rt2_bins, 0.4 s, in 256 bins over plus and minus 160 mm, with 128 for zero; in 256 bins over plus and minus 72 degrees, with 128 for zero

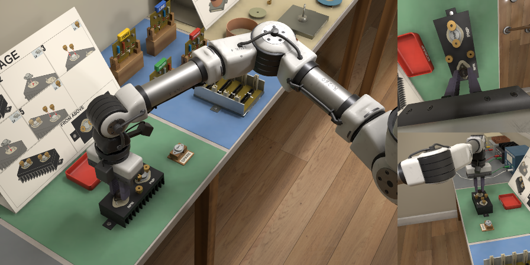R 705 309 70, 0 0 -100, -98 -20 0, 19. Base. Camera 78 721 984, 49 -51 -71, -72 -70 1

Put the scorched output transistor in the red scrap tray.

0 153 125 142 128 128 128 255 128 128 128
